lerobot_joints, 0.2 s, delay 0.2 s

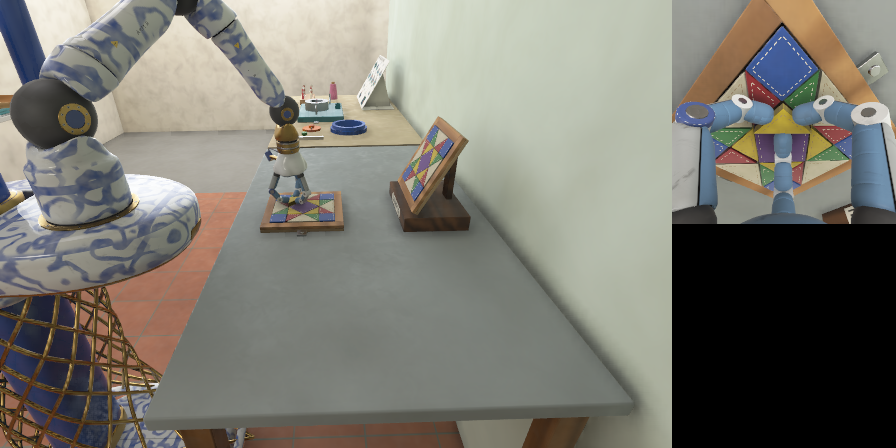R joints -61 50 -21 103 34 31 2, 393 333 22, 2 3 -100, 96 28 3, 21, tips 0 -19 132, 15 9 132, -17 8 132. Torso joints 581. Base. Camera 505 -609 470, 1 87 -49, 100 -1 -1
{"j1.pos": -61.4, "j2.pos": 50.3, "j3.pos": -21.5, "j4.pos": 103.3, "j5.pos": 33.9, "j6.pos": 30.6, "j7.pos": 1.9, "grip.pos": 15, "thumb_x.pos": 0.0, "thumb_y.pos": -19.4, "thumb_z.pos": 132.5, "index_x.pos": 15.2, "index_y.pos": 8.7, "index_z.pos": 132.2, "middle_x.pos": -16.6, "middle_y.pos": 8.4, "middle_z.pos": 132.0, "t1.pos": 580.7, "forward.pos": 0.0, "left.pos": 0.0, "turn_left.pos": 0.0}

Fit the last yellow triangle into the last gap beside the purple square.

{"j1.pos": -61.3, "j2.pos": 50.4, "j3.pos": -21.4, "j4.pos": 103.2, "j5.pos": 33.9, "j6.pos": 30.6, "j7.pos": 1.8, "grip.pos": 13, "thumb_x.pos": 0.0, "thumb_y.pos": -17.6, "thumb_z.pos": 131.1, "index_x.pos": 14.2, "index_y.pos": 8.7, "index_z.pos": 132.2, "middle_x.pos": -15.6, "middle_y.pos": 8.4, "middle_z.pos": 132.0, "t1.pos": 580.7, "forward.pos": 0.2, "left.pos": 0.1, "turn_left.pos": 0.0}
